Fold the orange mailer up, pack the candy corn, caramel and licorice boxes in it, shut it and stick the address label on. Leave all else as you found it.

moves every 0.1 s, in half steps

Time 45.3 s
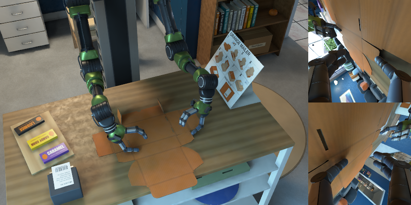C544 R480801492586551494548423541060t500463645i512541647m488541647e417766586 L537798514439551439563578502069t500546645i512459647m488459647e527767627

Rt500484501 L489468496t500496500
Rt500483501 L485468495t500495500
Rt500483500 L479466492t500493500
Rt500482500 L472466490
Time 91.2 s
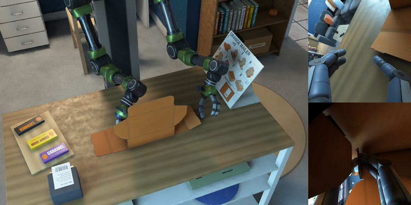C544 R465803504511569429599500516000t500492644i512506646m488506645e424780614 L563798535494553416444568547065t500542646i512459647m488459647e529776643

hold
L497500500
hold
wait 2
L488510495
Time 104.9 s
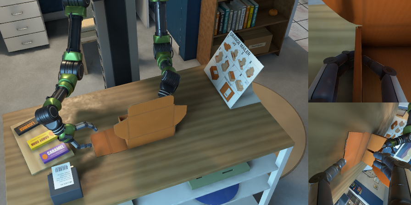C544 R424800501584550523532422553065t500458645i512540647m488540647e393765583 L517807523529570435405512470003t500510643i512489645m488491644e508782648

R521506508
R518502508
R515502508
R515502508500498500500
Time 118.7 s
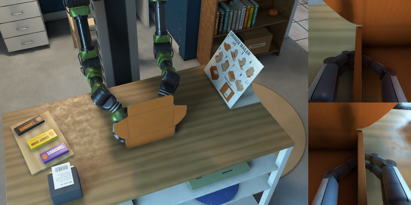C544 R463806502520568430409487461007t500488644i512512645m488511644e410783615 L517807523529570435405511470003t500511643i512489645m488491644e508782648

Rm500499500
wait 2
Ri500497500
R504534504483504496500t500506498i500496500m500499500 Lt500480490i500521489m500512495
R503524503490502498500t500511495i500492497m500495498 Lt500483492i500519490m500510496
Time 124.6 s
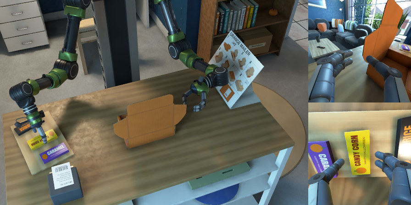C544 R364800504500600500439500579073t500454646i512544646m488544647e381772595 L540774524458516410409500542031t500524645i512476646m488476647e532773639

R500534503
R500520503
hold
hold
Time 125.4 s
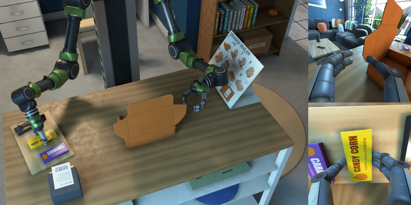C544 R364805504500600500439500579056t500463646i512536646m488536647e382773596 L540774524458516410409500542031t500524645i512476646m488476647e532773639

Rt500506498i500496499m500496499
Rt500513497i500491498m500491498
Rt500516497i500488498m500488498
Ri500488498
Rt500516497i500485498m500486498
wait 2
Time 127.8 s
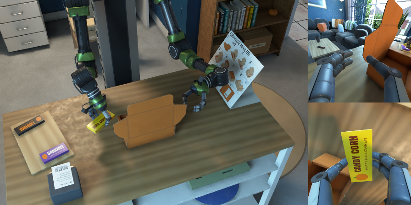C544 R439784514500600500420500560052t500465645i512535646m488535646e410774596 L540774524458516410409500542031t500524645i512476646m488476647e532773639

R653496522500482497500
R653498522499482499500
R654502524500484500500
R653502522500484500500
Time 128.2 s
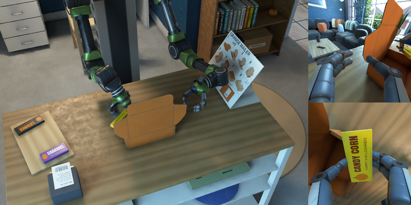C544 R465784517500600500414500552052t500465645i512535646m488535646e421772595 L540774524458516410409500542031t500524645i512476646m488477647e532773639

R639506521501486499500
R618504519500488497500
R576502513499492499500
R536500508
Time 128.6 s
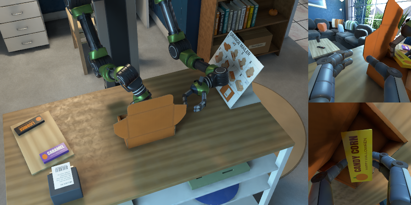C544 R486785520499600501411499545052t500465645i512535646m488535646e430768594 L540774524458516410409500542031t500524645i512476646m488476647e532773639

hold
hold
hold
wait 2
R496498501
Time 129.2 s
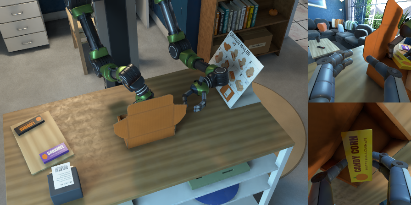C544 R487785520500600500411500545052t500465645i512535646m488535646e431768594 L540774524458516410409500542031t500524645i512476646m488476647e532773639

hold
hold
hold
hold
R499520501
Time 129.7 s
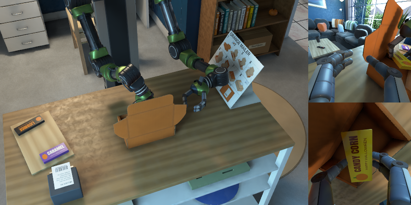C544 R487785520500600500411500545052t500465645i512535646m488535646e431768594 L540774524458516410409500542031t500524645i512476646m488476647e532773639

R499544501
R497564503
R499570501
R499570501
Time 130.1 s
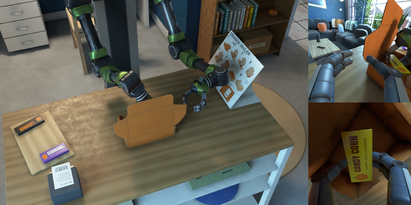C544 R487796520500600500411500545052t500465645i512535646m488535646e429770597 L540774524458516410409500542031t500524645i512476646m488476647e532773639

R499568501
R497554503
R497540503
R499522501
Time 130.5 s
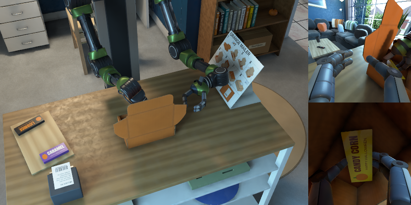C544 R487805520500600500411500545052t500465645i512535646m488535646e428772599 L540774524458516410409500542031t500524645i512476646m488476647e532773639

R499514501t500511498i500489498m500490498
R499506501t500504500i500496500m500496500
Rt500499500i500501500m500501500
Rt500498500i500502500m500502500
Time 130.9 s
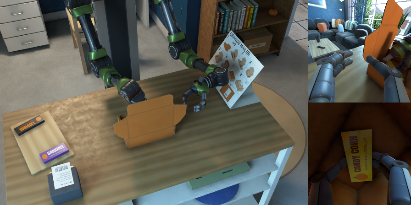C544 R487806520500600500411500545056t500463645i512536647m488536647e427772600 L540774524458516410409500542031t500524645i512476646m488476647e532773639

Rt500497500i500503500m500503500
Rt500497500i500504500m500504500
Rt500496500i500505500m500505500
hold
Ri500502500m500502500
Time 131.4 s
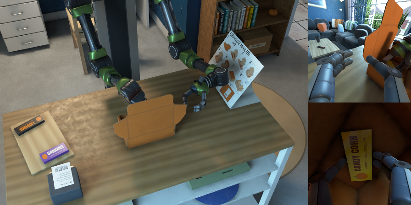C544 R487806520500600500411500545066t500458645i512541647m488541647e427773600 L540774524458516410409500542031t500524645i512476646m488476647e532773639

hold
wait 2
R499464501
R499428501
R499400501
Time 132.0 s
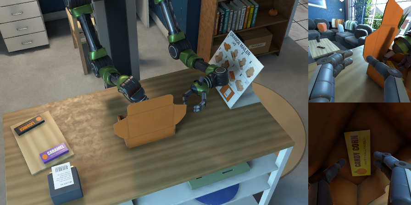C544 R487800520500600500410500545066t500458645i512541647m488541647e428772599 L540774524458516410409500542031t500524645i512476646m488476647e532773639

R493398501
R462414488500506500500
R425436476500512500500t500499501i500501500
R389458462501516499500
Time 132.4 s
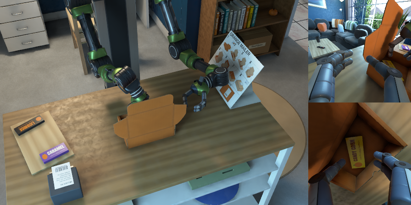C544 R480786518500600499412500548067t500457645i512541647m488541647e428769595 L540774524458516410409500542031t500524645i512476646m488476647e532773639

R367474458501518499500t500499500
R355488454500518500500
R351496455500518500500m500501500
R353502454500518500500
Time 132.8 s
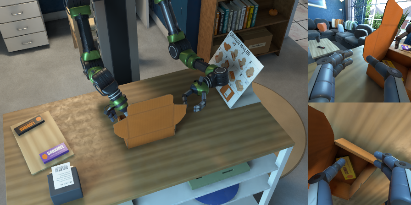C544 R456784510501600500418501557068t500457645i512542647m488541647e419770592 L540774524458516410409500542031t500524645i512476646m488476647e532773639

R350508454501518501500
R353512454501518501500
R351514453500516503500t500499500i500501500m500501500
R353514454499516501500
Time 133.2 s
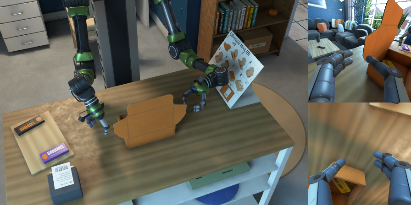C544 R431786502500600500424500565068t500457645i512542647m488542647e408770589 L540774524458516410409500542031t500524645i512476646m488476647e532773639

R353514454499516501500
R354514453499518501500
R353514451500518500500i500501500m500501500
R354514450500520500500
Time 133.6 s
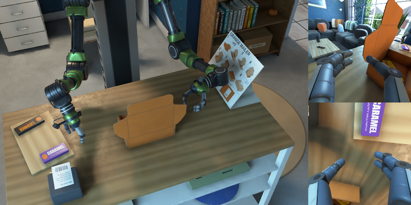C544 R406789493501600500431500573069t500456645i512543647m488543647e398768586 L540774524458516410409500542031t500524645i512476646m488476647e532773639

R356510449499520501500
R368506454499522501500
R388502461499520501500
R428500476
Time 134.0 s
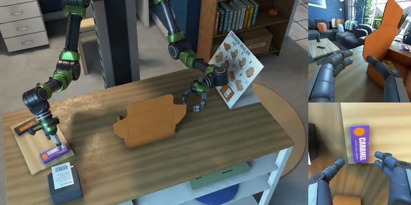C544 R385790485501600500440500580070t500456645i512543647m488543647e389762580 L540774524458516410409500542031t500524645i512476646m488476647e532773639

R464498489
R490496498499502501500
hold
hold
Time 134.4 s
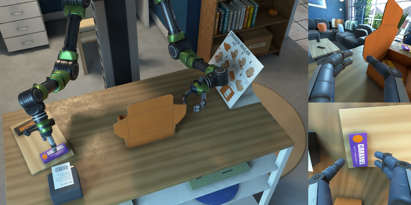C544 R382790484500600500442500581070t500456645i512543647m488543647e387761579 L540774524458516410409500542031t500524645i512476646m488476647e532773639

hold
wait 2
R503498503
hold
hold
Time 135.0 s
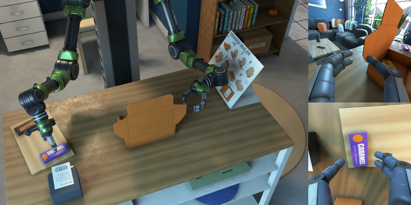C544 R382790484500600500442500581070t500456645i512543647m488543647e387761579 L540774524458516410409500542031t500524645i512476646m488476647e532773639

hold
R500530503
R500558503
R501574504
R501564501
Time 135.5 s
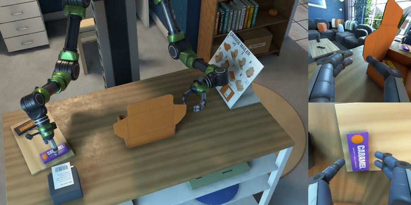C544 R382798484500600500442500581070t500456645i512543647m488543647e387763581 L540774524458516410409500542031t500524645i512476646m488476647e532773639

R501548501
R500534503
R500518503
hold
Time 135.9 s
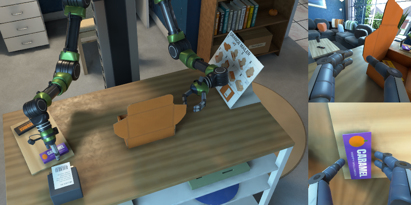C544 R382805484500600500442500581070t500456645i512543647m488543647e388764582 L540774524458516410409500542031t500524645i512476646m488476647e532773639

hold
Rt500505500i500496500m500496500
R501498501t500512500i500488500m500488500
Ri500488500m500488500
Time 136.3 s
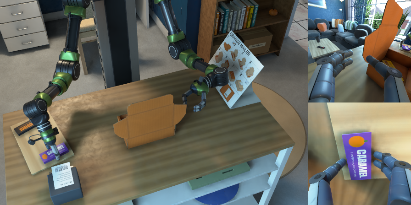C544 R382805484500600500442500581061t500461645i512539647m488539647e388764583 L540774524458516410409500542031t500524645i512476646m488476647e532773639

Rt500504500i500496500m500496500
Rt500509498i500493499m500493499
Rt500516496i500489498m500489498
Rt500516496i500488497m500488497
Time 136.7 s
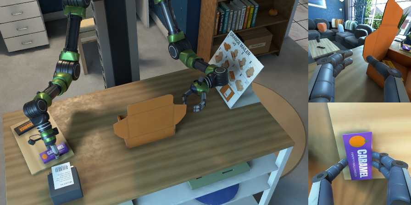C544 R383805484500600500442500581051t500466645i512535647m488535647e388764582 L540774524458516410409500542031t500524645i512476646m488476647e532773639

Rt500516496i500486497m500486497
Rt500516497
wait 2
R500468503
R507442505
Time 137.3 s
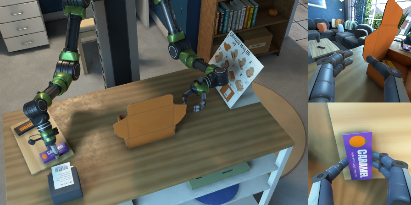C544 R383805484500600500442500581051t500467645i512534646m488534646e388764582 L540774524458516410409500542031t500524645i512476646m488476647e532773639

R537430515500496500500
R573440529500490500500
R608450541500486500500
R629454546500482500500
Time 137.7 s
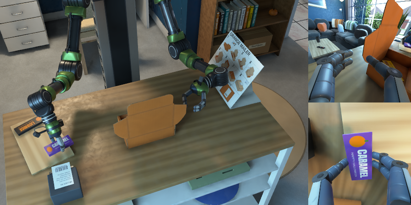C544 R392794487500600500438500579051t500467645i512534646m488534646e392765583 L540774524458516410409500542031t500524645i512476646m488476647e532773639

R639458551500482500500
R643462553500480500500
R644468554501480499500
R646470553501480499500
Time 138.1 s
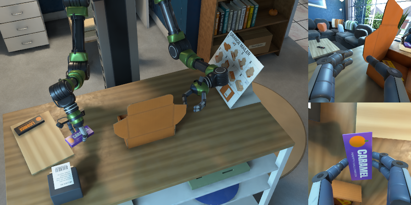C544 R416788496500600499430501571051t500467645i512534646m488534646e401769587 L540774524458516410409500542031t500524645i512476646m488476647e532773639

R646476553501480499500
R647480554501480499500
R647484554500480500500
R647488554500480500500
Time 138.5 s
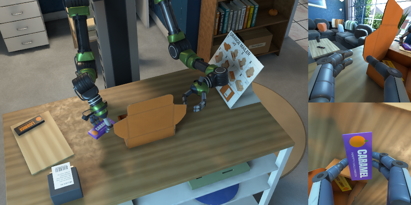C544 R441785505500600500422500562051t500467645i512534646m488534646e411770590 L540774524458516410409500542031t500524645i512476646m488476647e532773639

R647492554500480500500
R647496554501480499500
R646500553501480499500
R643504553500482497500
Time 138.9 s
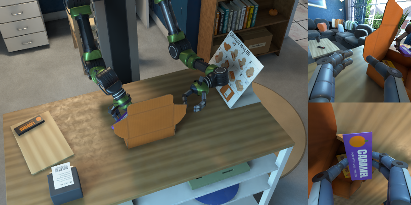C544 R466784513500600500415500553051t500467645i512534646m488534646e422770593 L540774524458516410409500542031t500524645i512476646m488476647e532773639

R632506549499482499500
R612504542499486499500
R573504529500490500500
hold
